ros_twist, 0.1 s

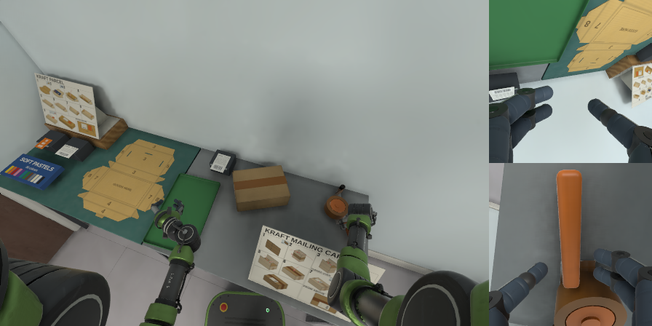R 487 -473 55, 12 4 -99, -18 98 2, 51, tips 0 -35 145, 12 34 147, -12 33 146. L 472 340 222, 77 34 -54, -11 91 41, 39, tips 0 29 145, 12 -28 146, -12 -28 147. Base. Camera 106 3 1029, 59 3 -81, 6 -100 0

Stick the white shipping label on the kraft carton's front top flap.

right_twist: {linear: {x: -0.007, y: -0.002, z: 0.036}, angular: {x: 0.00, y: 0.00, z: 0.00}}
right_gripper: {position: 0.052}
right_thumb: {thumb_x: 0.000, thumb_y: 0.000, thumb_z: 0.000}
right_index: {index_x: 0.000, index_y: 0.000, index_z: 0.000}
right_middle: {middle_x: 0.000, middle_y: 0.000, middle_z: 0.000}
left_twist: {linear: {x: 0.000, y: 0.000, z: 0.000}, angular: {x: 0.00, y: 0.00, z: 0.00}}
left_gripper: {position: 0.040}
left_thumb: {thumb_x: 0.000, thumb_y: 0.000, thumb_z: 0.000}
left_index: {index_x: 0.000, index_y: 0.000, index_z: 0.000}
left_middle: {middle_x: 0.000, middle_y: 0.000, middle_z: 0.000}
cmd_vel: {linear: {x: 0.000, y: 0.000}, angular: {z: 0.00}}
